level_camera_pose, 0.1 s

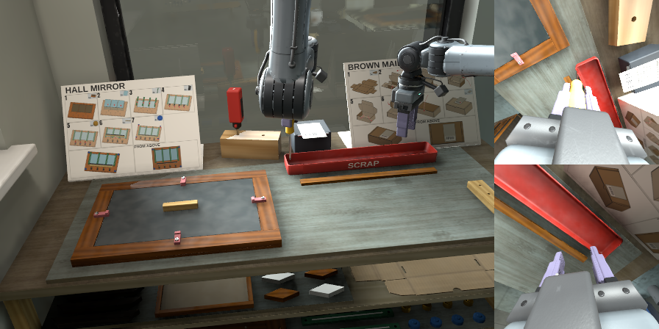R 423 538 1184, 0 100 0, 61 0 79, 51. L 90 483 1163, 0 100 0, 52 0 85, 27. Base. Camera 671, -3 47 88, 100 6 0
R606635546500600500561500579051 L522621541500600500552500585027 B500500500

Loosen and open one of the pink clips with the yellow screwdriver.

L522621541500600500552500585000
